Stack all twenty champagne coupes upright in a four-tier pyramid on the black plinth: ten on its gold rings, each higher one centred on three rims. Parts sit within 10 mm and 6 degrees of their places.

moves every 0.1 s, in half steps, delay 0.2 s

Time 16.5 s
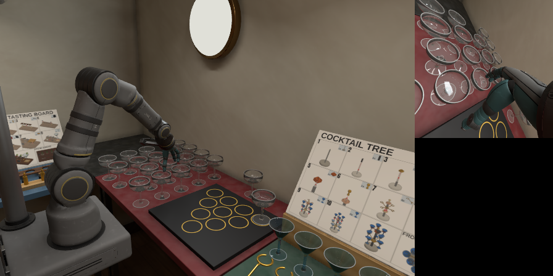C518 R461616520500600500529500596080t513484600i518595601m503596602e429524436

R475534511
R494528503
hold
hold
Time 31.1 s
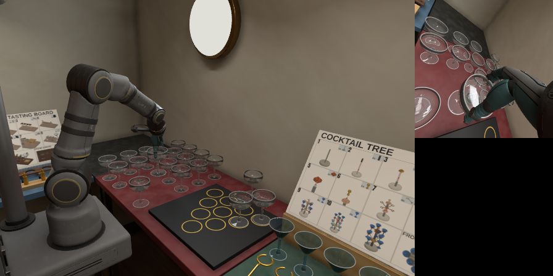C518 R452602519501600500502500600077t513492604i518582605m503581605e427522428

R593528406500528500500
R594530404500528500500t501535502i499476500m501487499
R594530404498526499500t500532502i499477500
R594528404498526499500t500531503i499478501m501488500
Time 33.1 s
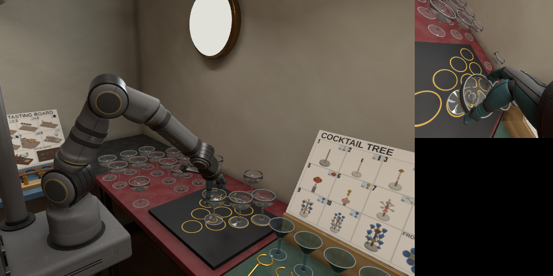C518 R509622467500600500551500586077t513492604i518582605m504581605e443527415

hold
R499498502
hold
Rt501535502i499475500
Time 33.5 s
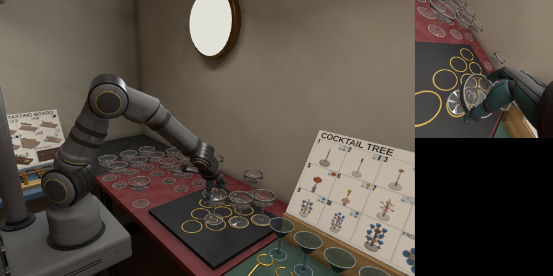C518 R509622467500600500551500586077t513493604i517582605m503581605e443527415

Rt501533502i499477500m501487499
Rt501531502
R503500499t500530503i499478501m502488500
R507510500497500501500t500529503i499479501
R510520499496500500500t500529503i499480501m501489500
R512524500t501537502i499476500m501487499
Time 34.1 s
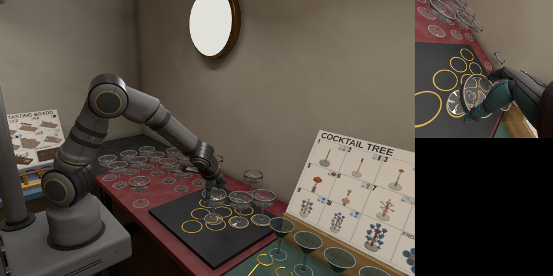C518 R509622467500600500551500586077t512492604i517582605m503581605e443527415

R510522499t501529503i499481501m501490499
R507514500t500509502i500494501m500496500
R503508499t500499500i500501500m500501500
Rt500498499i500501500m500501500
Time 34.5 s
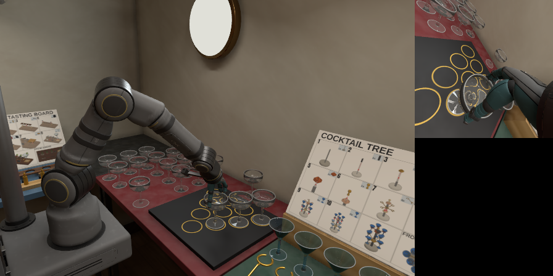C518 R510626467500600498551502586078t512491604i518582605m503582605e446529415

Rt500498499i500502500m500502500
Rt500498499i500502500m500502500
Rt500496497i499503500m500508499
Rt500493496i500510497m500510498
Rt500495497i500510496m500508498
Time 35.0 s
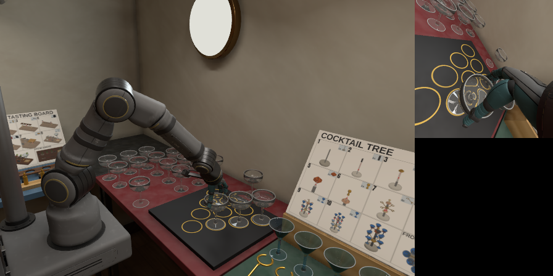C518 R510627467500600498551502586080t512487602i518586604m503584605e447529415

Rt501499500i500506498
R502498501t501503502i500500499
R500480500t500504502i500498501
R498458503503500499500i500498501
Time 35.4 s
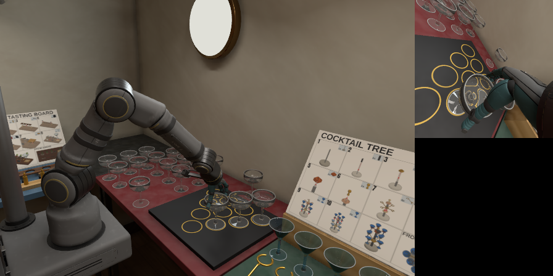C518 R510627467500600498551502586080t513482600i518596601m503593603e447529415

R483448513504500500500
R464454528504498500500t500498499i500501499m500502499
R436470547502496501500
R413480563500492500500t500498499
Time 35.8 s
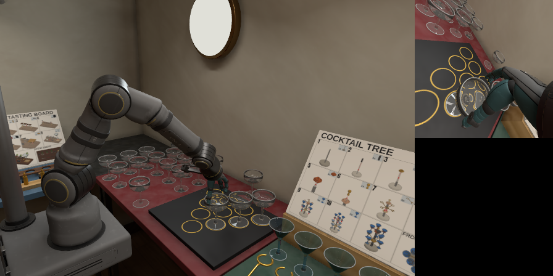C518 R509620468500600500551500586080t513486601i518593602m503593603e441526416

R400488574500488500500
R394492577499486502500
R394494577499486502500i500501500
R393494579499488502500
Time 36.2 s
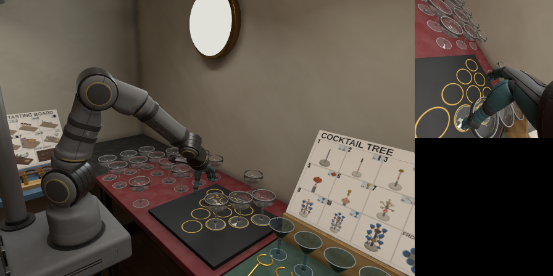C518 R496617477501600500547500588080t513484600i518594601m503595602e434523419

R393494579500488500500
R393496579502488501500
R394498577502488501500
R394498577502488501500
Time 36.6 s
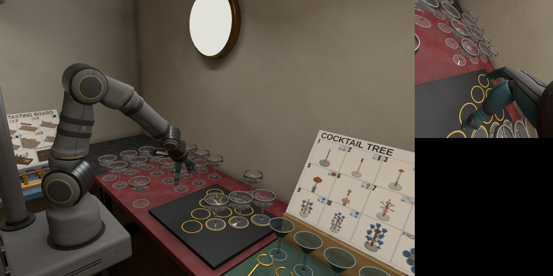C518 R478616491500600499541500591080t513484600i518596601m503595602e426521423

R394498577500488500500
R393500579500486500500
R393502579500486500500
R393504579501488503500
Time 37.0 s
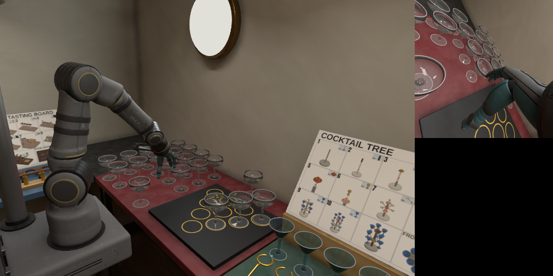C518 R457616506501600500533500594080t513484600i518595601m503595602e421520427

R392506581502488501500
R392508581502488501500
R390510580500488500500
R391512578500488500500
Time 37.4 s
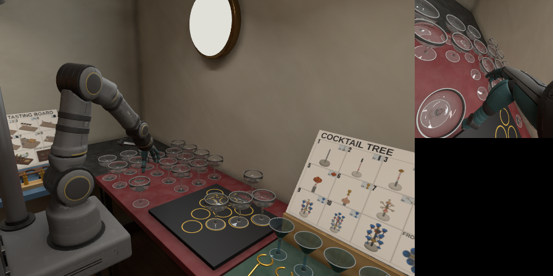C518 R441616518500600500527500596080t513484600i518595601m503595602e420521432

R392512576502488501500
R392514576502488501500
R396514574502488501500
R399514571502490501500
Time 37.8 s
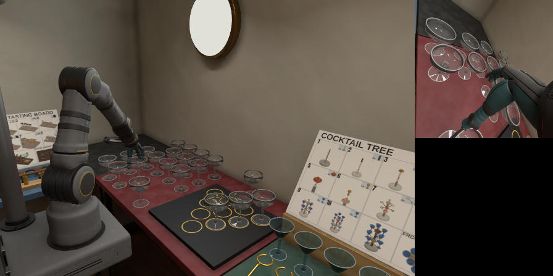C518 R420619533500600499519501598080t513484600i518595601m503595602e413525445

R416512558
R437510545
R462506527
hold
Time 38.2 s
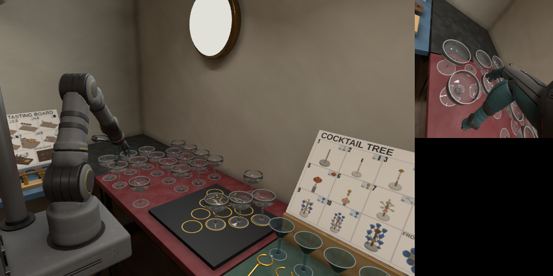C518 R403621545500600500514500599080t513484600i518595601m503595602e407531454

hold
hold
hold
hold
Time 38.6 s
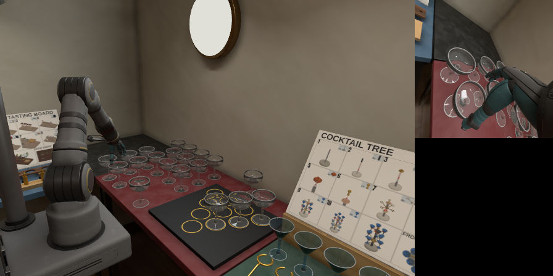C518 R400622547500600500514500599080t513484600i518595601m503595602e406532456

hold
hold
R503498499
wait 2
R503520499
R503542499t500502501i500497501m500498501
R503554499t500504501i500495502m500498500
R503546499t500502501m500498501
R502528497500500500500t500506503i500492503m500493502
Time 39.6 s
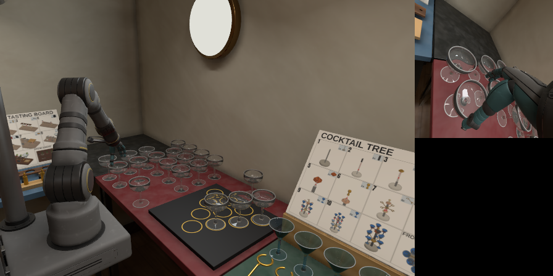C518 R400626547500600500514500599080t513484601i518594602m503595603e404534458

R502510497t500509504i500490503m500489503
Rt500510503i500491502m500489502
R503498499t500505501i500496501
Rt500499500m501500500
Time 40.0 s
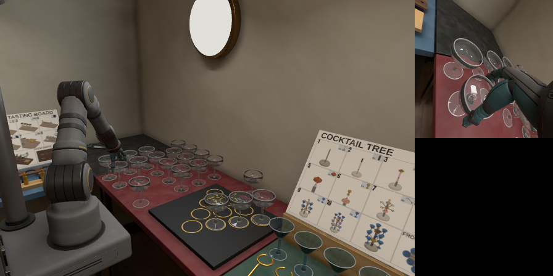C518 R400631547500600500514500599080t513490603i518586605m503586605e403535459

Rt500511502i500489502m500496500
Rt501526503i499480502m500492500
R503496499t501537502i499475501m500488500
R503490499t501534502
R503478499t501536502i500474500m500485499
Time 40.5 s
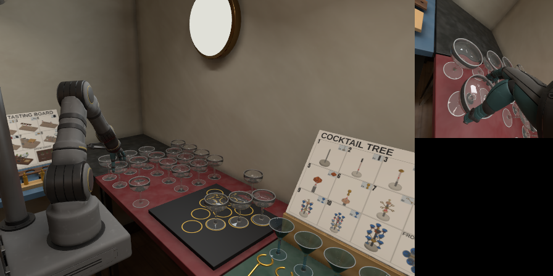C518 R400631547500600500514500599078t513492604i518583605m503582605e403535459

R503456499t501534502i500475500m500486499
R507436495t501533502i500476500
R525424489500504500500i499478500m500488500
R548422477500508500500t501532503i499479500
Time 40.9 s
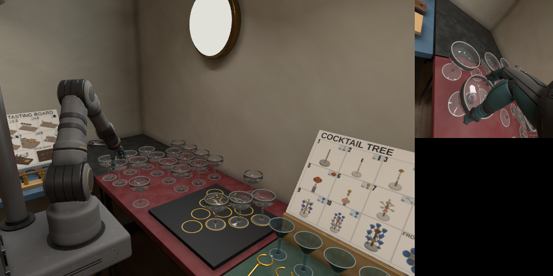C518 R400625547500600500514500599077t513491604i518581605m503581605e405533457

R577426466500516500500t501531503m500489500
R599432455500522500500t501530503i500480501
R612438449500526500500t500530503
R619444446500528500500t501538502i499475500m500486499
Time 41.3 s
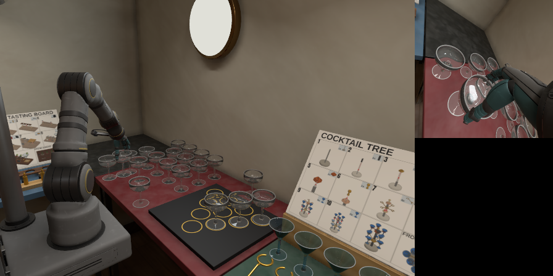C518 R411612542500600500521500598077t513491604i518582605m503582605e410526448

R621448445498528499500t501540501
R621454445498528499500i499474499
R624466444498528499500
R625478442500528500500
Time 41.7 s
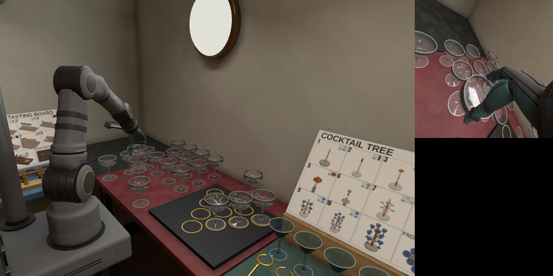C518 R431603533500600500537500593077t513492604i517582605m503582605e414522438

R628494442500528500500
R628508442500530500500
R628520442500530500500
R628526442500528500500
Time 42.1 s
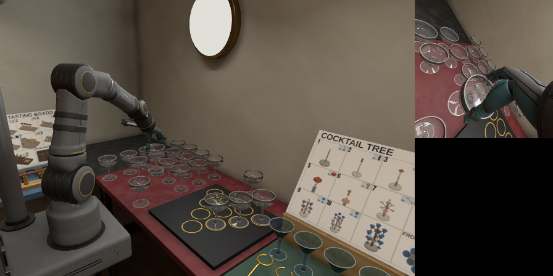C518 R453601523500600500552500585077t513492604i517582604m503582605e416521433

R628526442500528500500
R628528442498528499500
R625528442498528499500
R625530442500528500500
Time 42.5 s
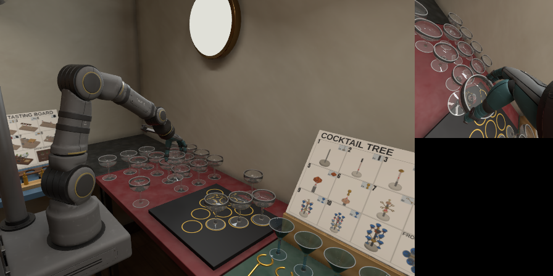C518 R474606513500600500566500575077t513492604i517582604m503582605e421522435

R625530442500528500500
R626528441500528500500
R625528442500528500500
R621530442501526498500
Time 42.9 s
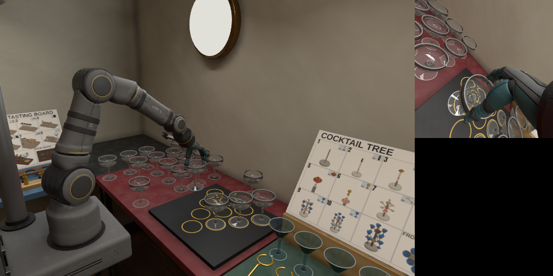C518 R496611504499600500578501563077t513492604i517582604m503582605e428525438

R603532448501520498500
R581532452501514498500
R551534460t500537502i500474500m501486499
R526534467t500534502i500476500m501487499
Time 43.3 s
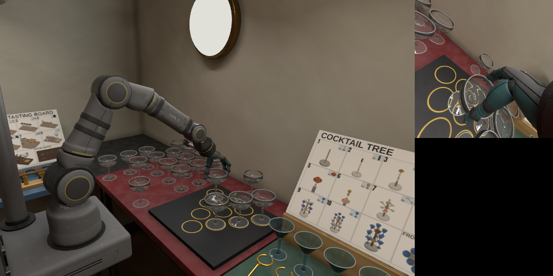C518 R514617495500600500585500553077t513492604i517582604m503582605e438530441

R510526478t500536502i500475500m501486499
R501512489t501538502i499474500
Rm500485499
Rt501539502
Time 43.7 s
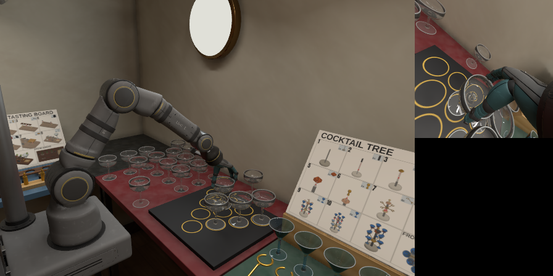C518 R518622490500600500586500551077t512492604i518582605m504582605e442531440

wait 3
R500500500
R498500499
Rt502539502i499473500
hold
hold
R502510492497500501500
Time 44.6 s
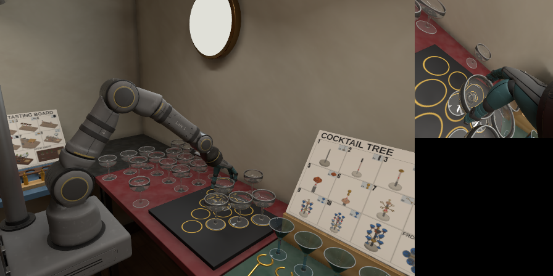C518 R517622490500600500586500551077t512492604i518582605m504582605e441531440

R502520488
R503526486
R503522490t502529503i499480501m500489500
R503514495t500510502i500493501m500496500
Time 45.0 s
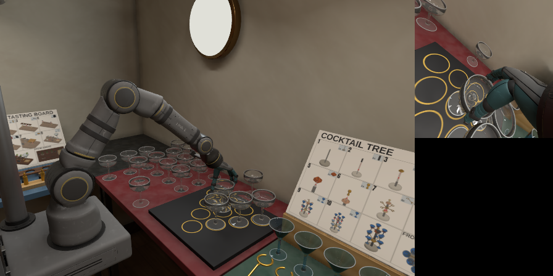C518 R517624489500600499586501551077t512492604i518582605m504582605e442531440

R502508497t500499500i500501500m500501500
Rt499499499i500501500
Rt500499499i500502500m500502500
Rt500500499i500502500m500503500
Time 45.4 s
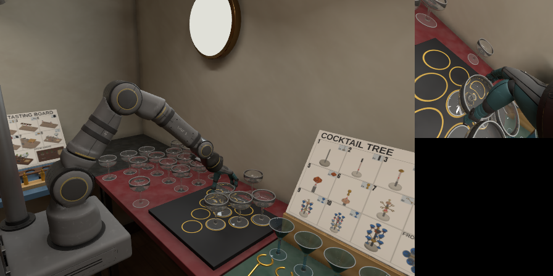C518 R518627488500600499586501551080t512489603i518583605m504583605e443532440

R500500500t500496497i500503500m500508499
Rt500494496i500510497m500509498
Rt500493495i500508497
Rt500496498i500505498
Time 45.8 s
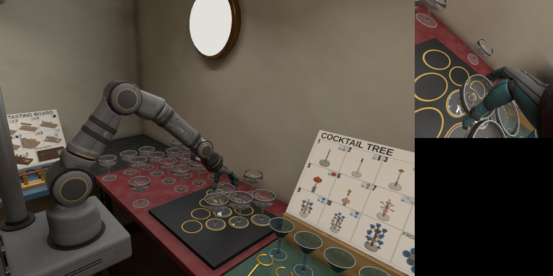C518 R518627488500600499586501551080t512485600i518587604m504588605e443532440

R500496500t500501501
R500478500t500504503
R499456502t500505503i500499500
R487448515503496499500t500503501
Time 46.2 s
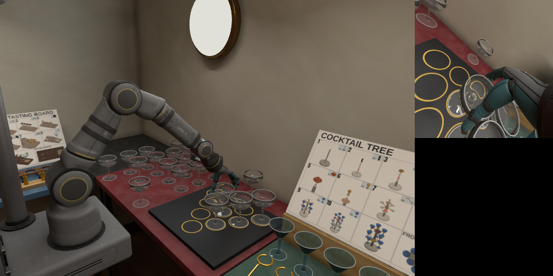C518 R518626488500600499586501551080t512482600i518593602m504593603e443532440

R472454532503490499500t500499500i500502499m500503499
R452470556500478500500t500499499
R438482573500468500500
R430488582500460500500
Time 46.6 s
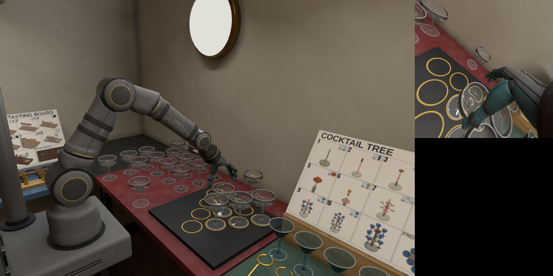C518 R513618493500600500583500556080t512484601i518594601m504595603e439529438

R426494585500456500500
R426496585500456500500
R425500586500456500500
R426502585502456501500
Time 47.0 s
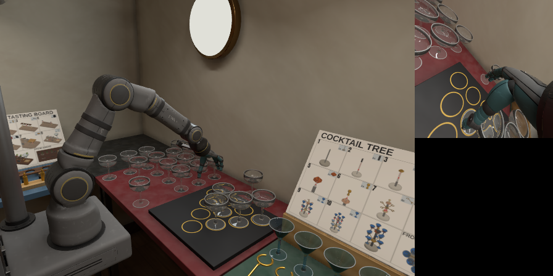C518 R501617507501600500567500575080t512484600i518595601m504596602e438529439

R426506585501454503500
R429508584501454503500
R428512586500456500500
R427516583500462500500
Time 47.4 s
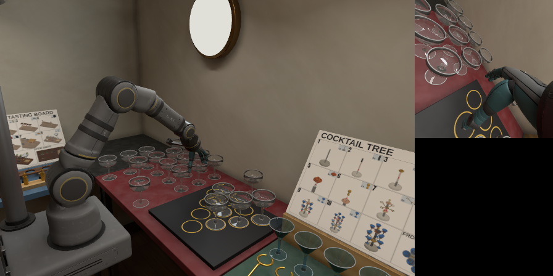C518 R490617520500600500547500588080t512484600i518595601m504596602e440530440

R427520583502468501500
R440518569502480501500
R453516554
R473510531
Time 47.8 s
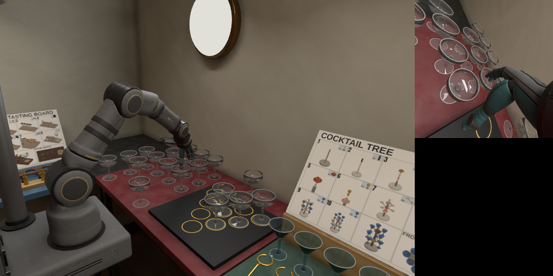C518 R477620535500600499527501596080t512484600i518595601m504596602e443535446

R487504515
hold
hold
hold
